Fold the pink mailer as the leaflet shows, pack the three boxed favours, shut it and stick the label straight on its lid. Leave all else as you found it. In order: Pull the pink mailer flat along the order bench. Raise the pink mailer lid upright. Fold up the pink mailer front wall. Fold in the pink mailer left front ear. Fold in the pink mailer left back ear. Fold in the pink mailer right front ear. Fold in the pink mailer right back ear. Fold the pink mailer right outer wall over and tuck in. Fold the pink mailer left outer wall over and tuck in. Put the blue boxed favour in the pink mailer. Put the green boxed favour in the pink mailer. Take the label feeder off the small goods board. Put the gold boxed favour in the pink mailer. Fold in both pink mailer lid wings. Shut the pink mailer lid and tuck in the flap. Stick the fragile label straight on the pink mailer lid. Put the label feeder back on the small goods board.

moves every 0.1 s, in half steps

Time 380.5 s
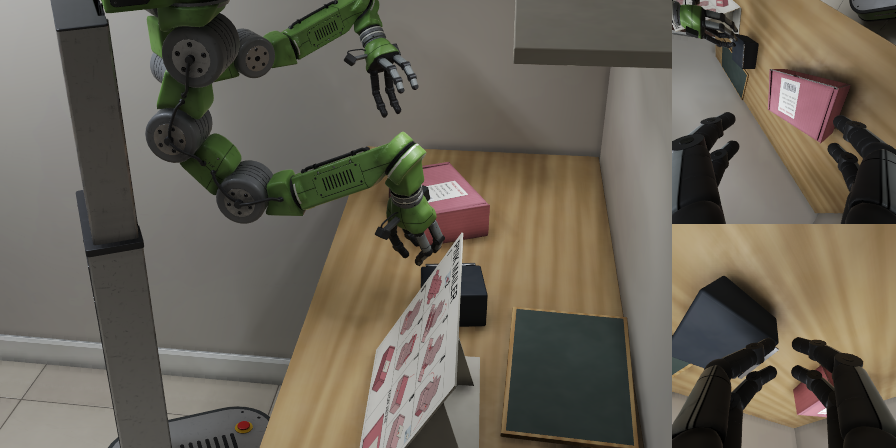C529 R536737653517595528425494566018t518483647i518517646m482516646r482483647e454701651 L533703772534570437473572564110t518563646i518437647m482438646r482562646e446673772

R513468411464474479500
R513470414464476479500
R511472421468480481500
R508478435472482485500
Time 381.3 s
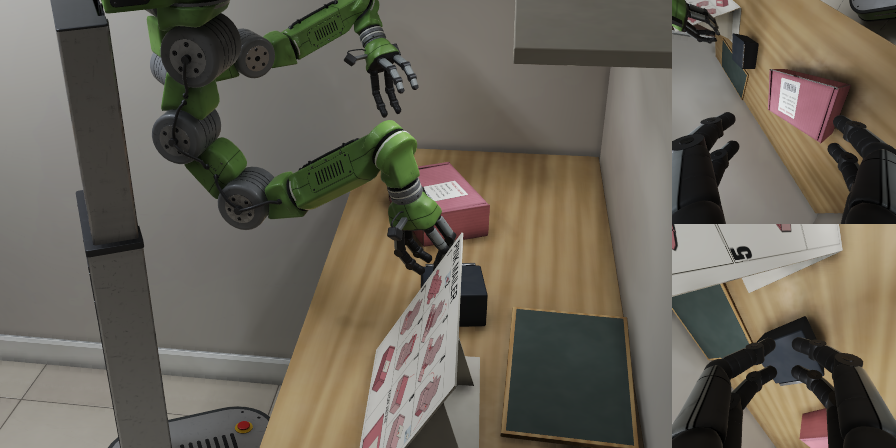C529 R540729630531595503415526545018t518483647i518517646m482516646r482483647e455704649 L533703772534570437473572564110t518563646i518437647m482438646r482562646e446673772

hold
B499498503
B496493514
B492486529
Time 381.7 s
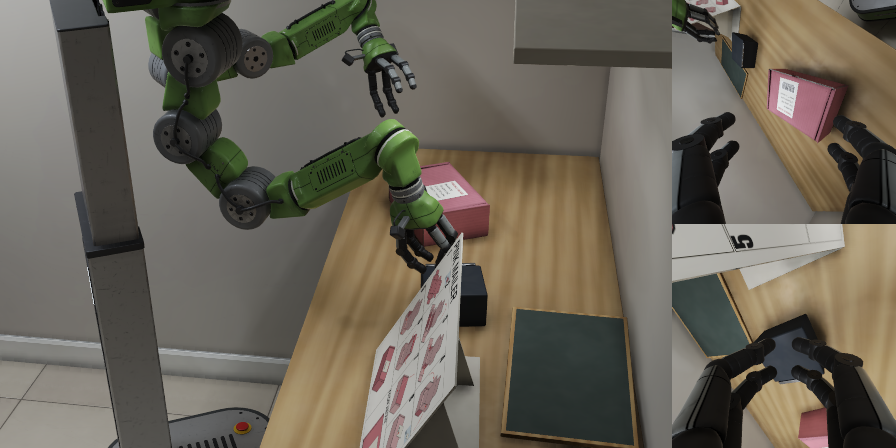C529 R542729632531595503414527543018t518483647i518517646m482516646r482483647e455704649 L531703774535570438471572564110t518563646i518437647m482438646r482562646e445673772

B488478545
B484471557
B482466566
B480463571
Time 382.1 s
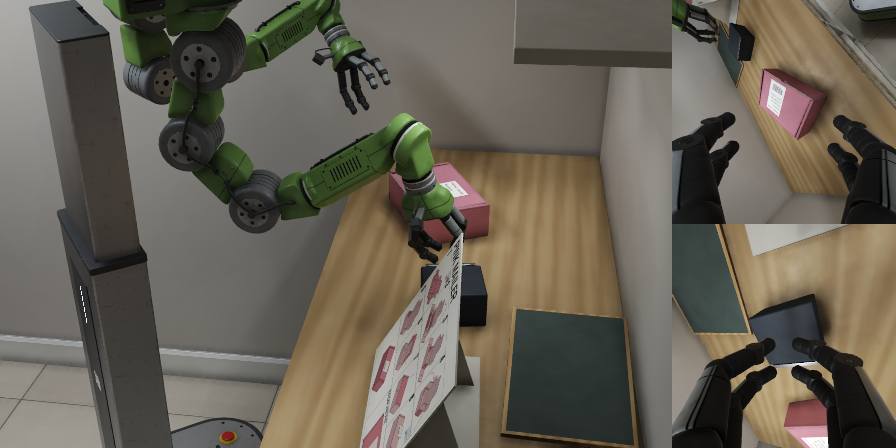C529 R548729642530595509408527528018t518483647i518517646m482516646r482483647e459704645 L513703779546570444461572558110t518563646i518437647m482438646r482562646e430673764

B480461574
B481462574
B483465569
B484470560
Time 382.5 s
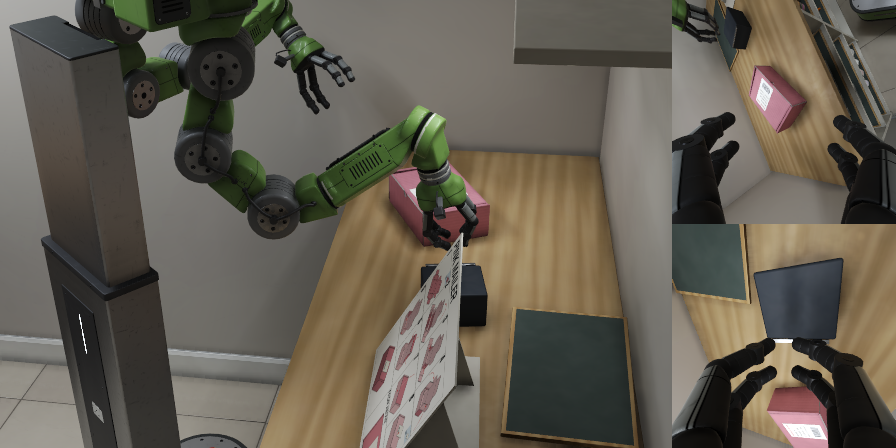C529 R554730655527595515404526509018t518483647i518517646m482516646r482483647e467704640 L492703783556570455450572549110t518563646i518437647m482438646r482562646e414673751

B487476548
B491483534
B495491519
hold
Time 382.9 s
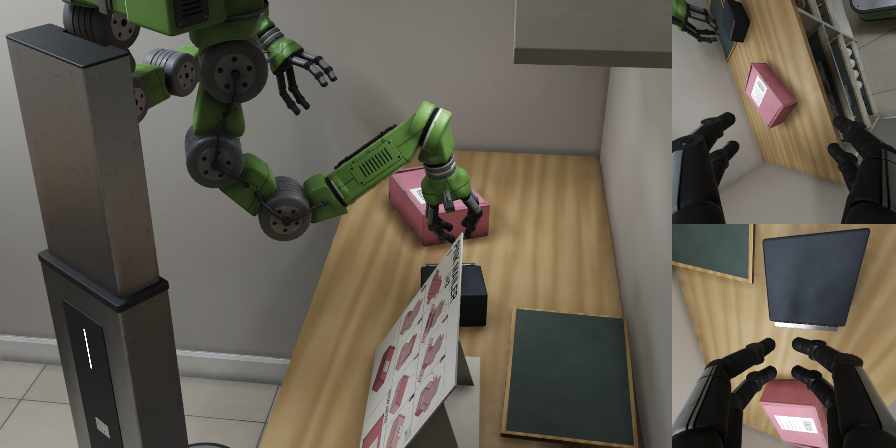C529 R556730661526595517404526500018t518483647i518517646m482516646r482483647e471704639 L482703783560570460446571544110t518563646i518437647m482438646r482562646e406673743

hold
hold
hold
hold
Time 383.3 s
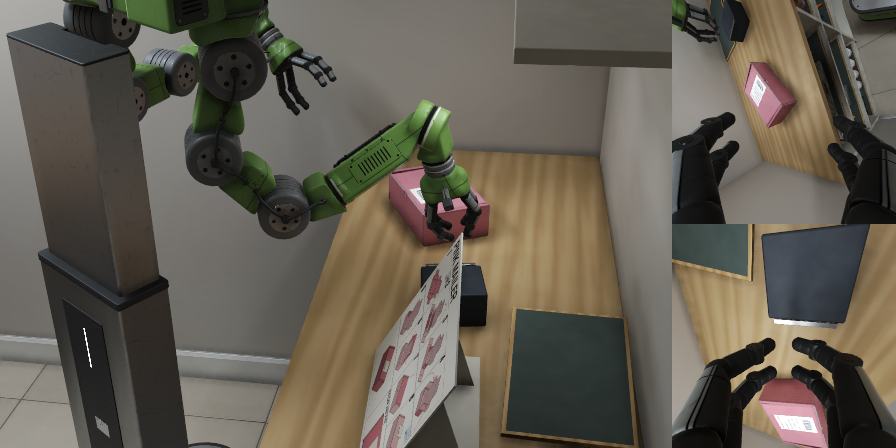C529 R555729662526595517404526500018t518483647i518517646m482516646r482483647e471704639 L482703784560570460446572544110t518563646i518437647m482438646r482562646e406673743

hold
hold
hold
hold
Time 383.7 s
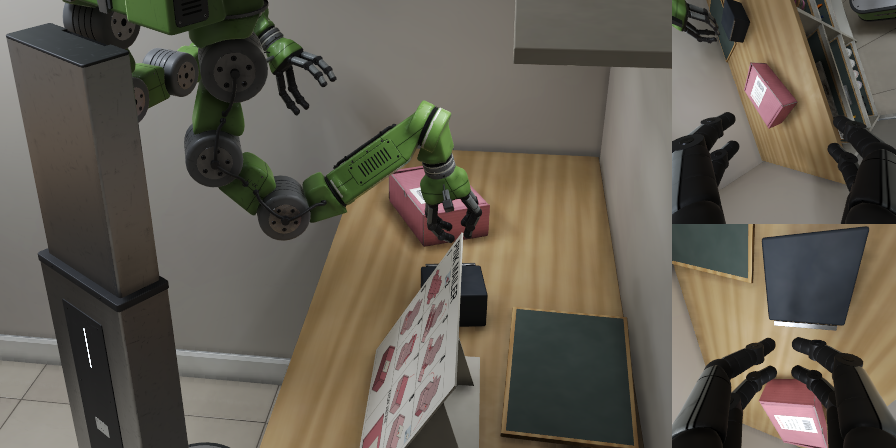C529 R556729661526595517404526500018t518483647i518517646m482516646r482483647e471704639 L482703783560570460446571544110t518563646i518437647m482438646r482562646e406673743

hold
hold
hold
hold
hold
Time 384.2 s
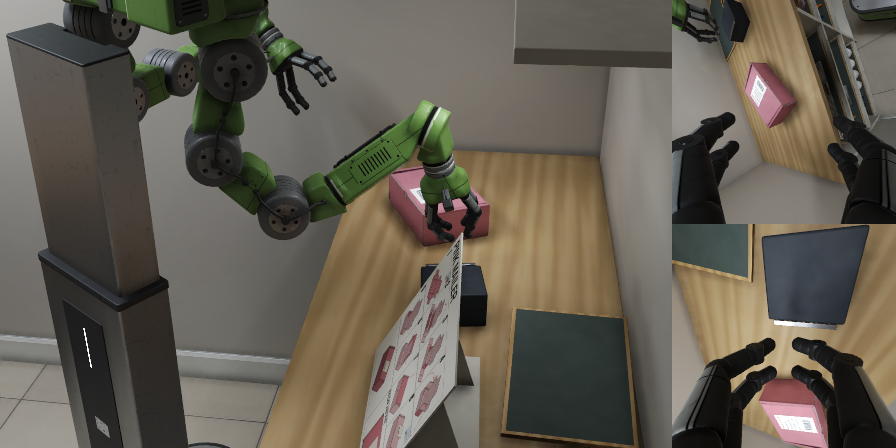C529 R556729662526595517404526500018t518483647i518517646m482516646r482483647e471704639 L482703783560570460446572544110t518563646i518437647m482438646r482562646e406673743

R495502483498500507500t500498500i500502500m500503500r500498500
R494508467498500513500t500492500i500507500m500508500r500493500
R493510460497500514500t500487500i500513500m500513500r500487500
R493510460495500515500t500484500i500517500m500517500r500483500
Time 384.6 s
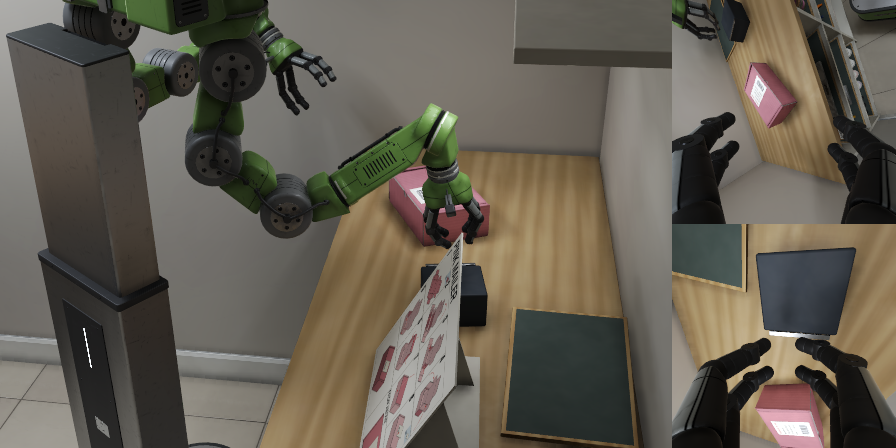C529 R555731657521597516402521500027t518478647i518521646m482521646r482479647e473702638 L482703783560570460446572544110t518563646i518437647m482438646r482562646e406673743

R493510460495500515500t500483500i500518500m500518500r500482500
R493510460495502515500t500483500i500518500m500519500r500482500
R493510460495502515500t500483500i500518500m500519500r500481500
R493508463495500515500t500483500i500519500m500519500r500481500
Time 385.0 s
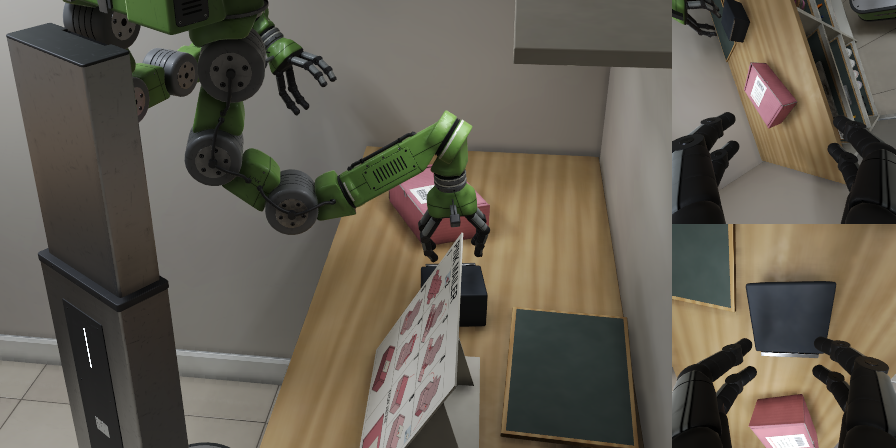C529 R553734648508599513400508500075t518454647i518545647m482545647r482455647e476699637 L482703783560570460446572544110t518563646i518437647m482438646r482562646e406673743

R494508467497500514500t500482500i500519500m500518500r500481500
R494506473497500511500t500484500i500519500m500518500r500482500
R495504483t500483499i500517499m500517499r500483499e506486497 Le501502501
Rt500490499
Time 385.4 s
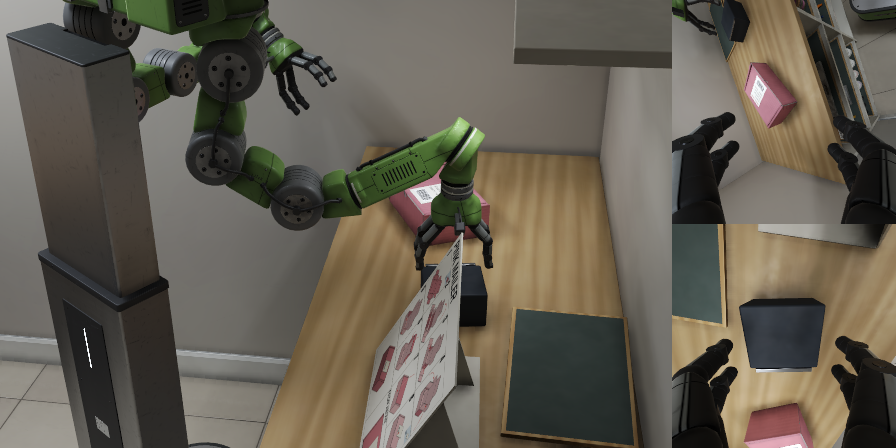C529 R552735643500599511400500500121t518432647i518569647m482569647r482431647e478697636 L483703783560570460446572544110t518563646i518437647m482438646r482562646e406674743

Rt500494500i500505500
R497498500500500500500t500498500
R497498500
Rm500500501
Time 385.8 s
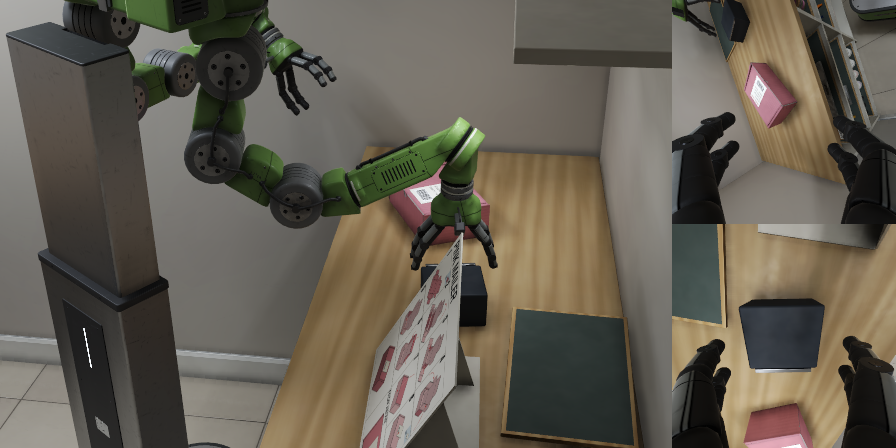C529 R552735643500599511400500500126t518426647i518574647m482574646r482426646e478696636 L482703783560570460446572544110t518563646i518437647m482438646r482562646e406674743

hold
hold
R499516499
R499532499
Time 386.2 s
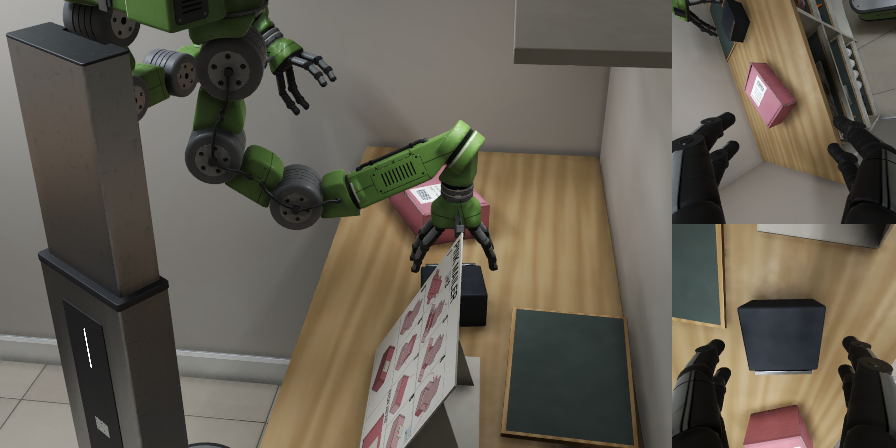C529 R552738643500599511400500500126t518426647i518574647m482574647r482426646e478697636 L482703783560570460446572544110t518563646i518437647m482438646r482562646e406674743

R499540499
R500536500
R500524500
hold
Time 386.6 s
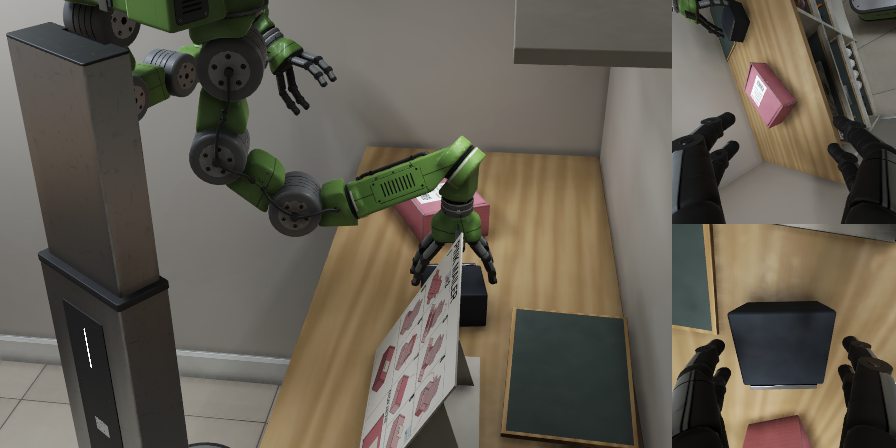C529 R552744643500599511400500500126t518426647i518574647m482574647r482426646e477700636 L483703783560570460446572544110t518563646i518437647m482438646r482562646e406674743

hold
R496498498
hold
R497504500
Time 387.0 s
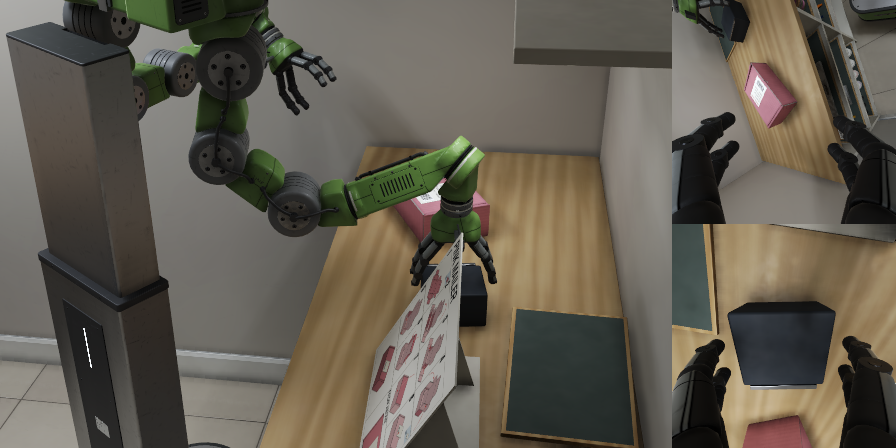C529 R552744643500599511400500500126t518426647i518574647m482574647r482426646e477700636 L482703783560570460446572544110t518563646i518437647m482438646r482562646e406674743

R499508499
R499512499
R499510499
R497510500
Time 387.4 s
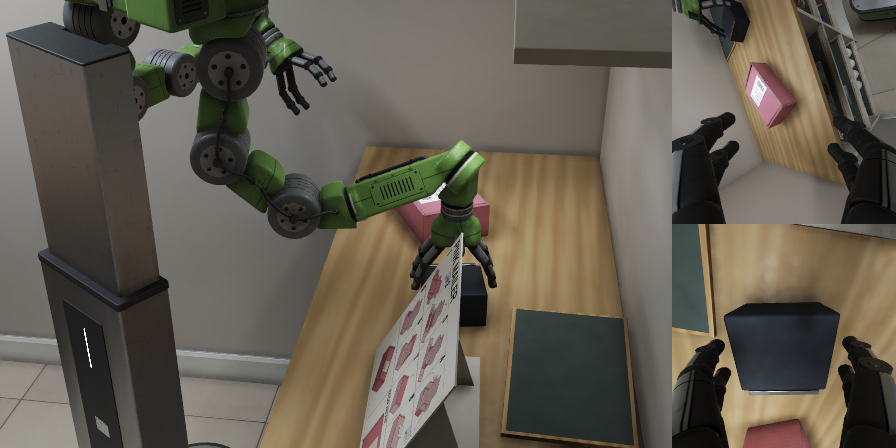C529 R552746643500599511400500500126t518426647i518574647m482574647r482426646e477701636 L482703783560570460446572544110t518563646i518437647m482438646r482562646e406674743

R497510500
R497510500
R500510500
R499512499
